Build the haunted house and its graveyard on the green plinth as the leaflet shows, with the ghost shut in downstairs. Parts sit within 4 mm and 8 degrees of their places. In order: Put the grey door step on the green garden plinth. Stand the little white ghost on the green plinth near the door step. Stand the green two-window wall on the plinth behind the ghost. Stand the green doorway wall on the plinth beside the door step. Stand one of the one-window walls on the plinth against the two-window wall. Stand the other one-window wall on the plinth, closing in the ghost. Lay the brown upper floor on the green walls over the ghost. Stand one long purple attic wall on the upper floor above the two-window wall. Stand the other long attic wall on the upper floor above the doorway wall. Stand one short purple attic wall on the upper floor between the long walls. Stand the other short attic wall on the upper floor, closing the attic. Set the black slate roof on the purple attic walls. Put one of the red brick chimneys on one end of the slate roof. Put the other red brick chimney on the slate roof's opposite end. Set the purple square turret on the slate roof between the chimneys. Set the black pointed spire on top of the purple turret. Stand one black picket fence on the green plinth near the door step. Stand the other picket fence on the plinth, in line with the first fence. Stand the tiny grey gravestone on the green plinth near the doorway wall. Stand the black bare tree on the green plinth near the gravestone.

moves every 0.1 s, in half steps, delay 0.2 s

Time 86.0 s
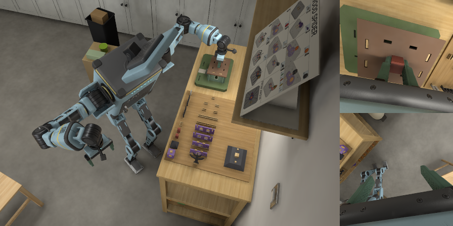C556 R414818404500600499428500431110e348798424 L586880612500600500472500404026e521823653

R500500500501500498500
hold
hold
hold
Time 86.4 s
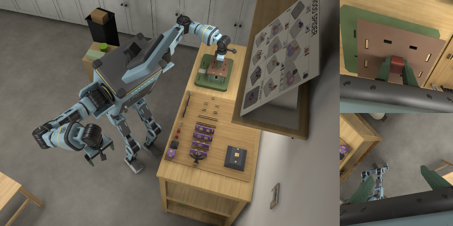C556 R414818404501600500428501431110e348798424 L586880612500600500472500404026e521823653

hold
hold
L500498500500500500522
L500500500
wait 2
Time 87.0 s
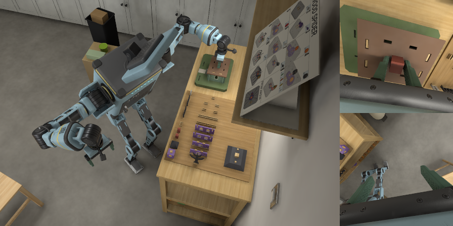C556 R414818404501600500428501431110e348798424 L586879612500600500472500404042e521823653

hold
L500492500
L500480500
L500466500
L500454500
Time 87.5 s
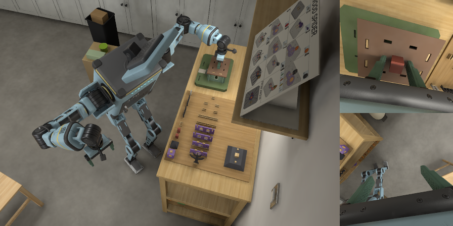C556 R414818404501600500428501431110e348798424 L586879612500600500472500404048e520822653

L497450490
L492456477
L487470453e520504490
L481482428
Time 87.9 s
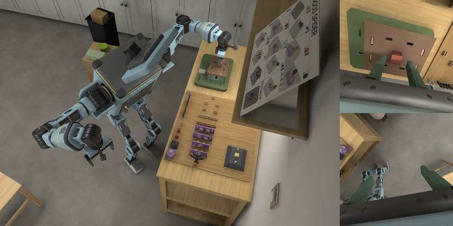C556 R414818404501600500428501431110e348798424 L586870611500600500472500404048e521821653

L476492412
L471500401
L469508397
L471514399
